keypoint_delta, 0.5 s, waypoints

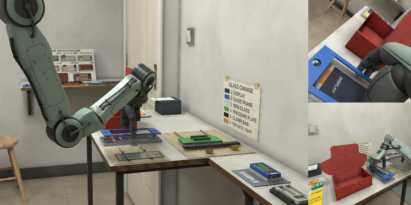R -93 403 1593, 0 100 0, -29 0 96, 90, tips 19 2 149, 31 110 150, 8 111 150, -13 52 67. Camera 1288, 0 18 98, 100 -1 0

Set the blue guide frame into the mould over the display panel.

R500509500494500514505500486t500510500i500494500m500497500r500500500
